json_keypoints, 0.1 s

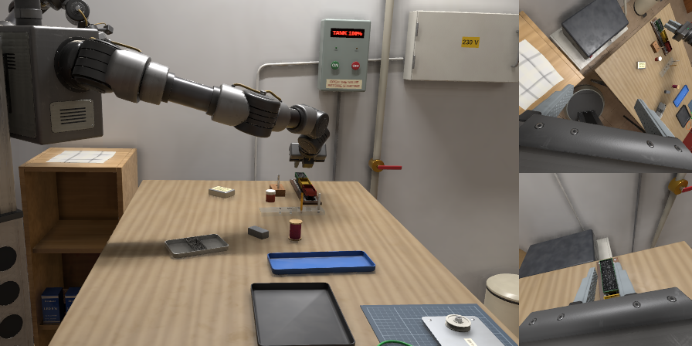R 736 -404 79, 61 54 -57, 66 -75 -1, 32. L 375 122 353, 25 -35 -90, -21 -93 31, 110. Base. Camera -658 -1278 451, 77 58 -24, 61 -79 3
{"right": {"points": [662.9, -468.9, 148.0, 719.2, -384.2, 79.4, 753.3, -422.9, 78.9]}, "left": {"points": [344.1, 164.7, 461.4, 361.2, 61.8, 373.3, 388.2, 182.6, 333.4]}, "base": [0.0, 0.0, 0.000]}

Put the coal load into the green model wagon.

{"right": {"points": [644.4, -486.8, 180.8, 697.3, -398.6, 112.2, 737.1, -443.0, 111.6]}, "left": {"points": [343.6, 164.5, 461.5, 360.8, 61.7, 373.4, 387.7, 182.5, 333.6]}}
